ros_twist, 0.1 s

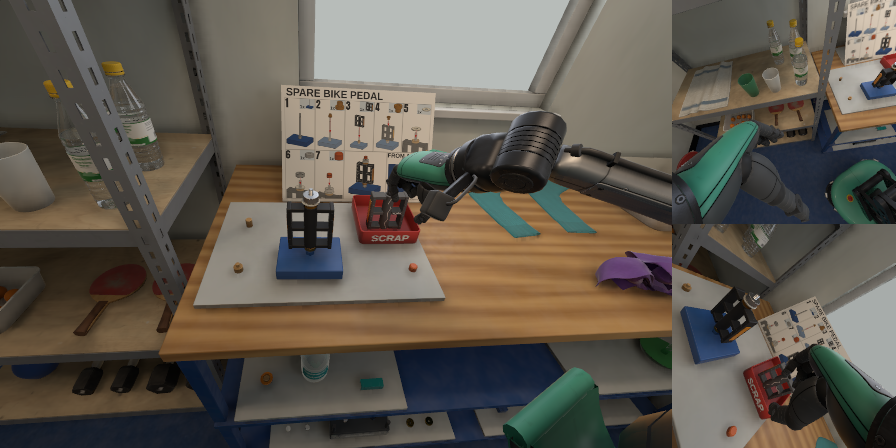R 429 -356 1014, 24 -23 -94, 96 18 20, 26, tips 15 18 124, 15 76 125, 7 43 74, -10 40 66, -21 39 60. L 401 346 1209, -31 -29 -91, -95 13 29, 96, tips 15 12 123, 21 -106 124, 4 -106 125, -13 -107 122, -28 -104 102. Base. Head -28 32. Camera 143 -42 1288, 67 -40 -63, -47 -88 7

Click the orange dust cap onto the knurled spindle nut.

right_twist: {linear: {x: -0.038, y: -0.073, z: -0.178}, angular: {x: 0.63, y: 0.31, z: -1.22}}
right_gripper: {position: 0.026}
right_thumb: {thumb_x: 0.000, thumb_y: 0.000, thumb_z: 0.000}
right_index: {index_x: 0.000, index_y: 0.000, index_z: 0.000}
right_middle: {middle_x: 0.000, middle_y: 0.000, middle_z: 0.000}
right_ring: {ring_x: 0.000, ring_y: 0.000, ring_z: 0.000}
right_little: {little_x: 0.000, little_y: 0.000, little_z: 0.000}
left_twist: {linear: {x: 0.000, y: 0.000, z: 0.000}, angular: {x: 0.00, y: 0.00, z: 0.00}}
left_gripper: {position: 0.096}
left_thumb: {thumb_x: 0.000, thumb_y: 0.000, thumb_z: 0.000}
left_index: {index_x: 0.000, index_y: 0.000, index_z: 0.000}
left_middle: {middle_x: 0.000, middle_y: 0.000, middle_z: 0.000}
left_ring: {ring_x: 0.000, ring_y: 0.000, ring_z: 0.000}
left_little: {little_x: 0.000, little_y: 0.000, little_z: 0.000}
cmd_vel: {linear: {x: 0.000, y: 0.000}, angular: {z: 0.00}}
head: {pan: 0.00, tilt: 0.00}
